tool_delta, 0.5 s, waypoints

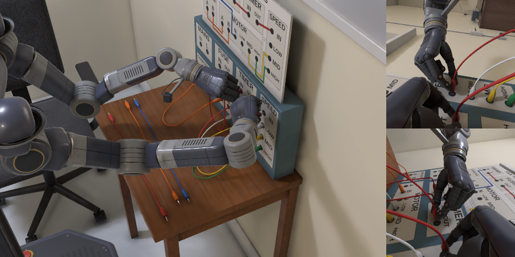R 139 908 1010, 55 60 58, -39 -43 81, 1, tips 16 35 124, 16 58 126, 7 45 63, -10 43 56, -22 42 51. L 100 923 1088, 81 59 2, -34 44 83, 1, tips 16 -36 124, 16 -59 126, 7 -45 63, -10 -43 56, -22 -41 51. Base. Camera 1120, -2 69 73, 100 3 0

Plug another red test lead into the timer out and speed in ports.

R497500505500500500499t501519493i503481493m500500501r500500500l500500500 L496501505500500500499t500485495i503516494m500500500r500500500l500500500 B500500500
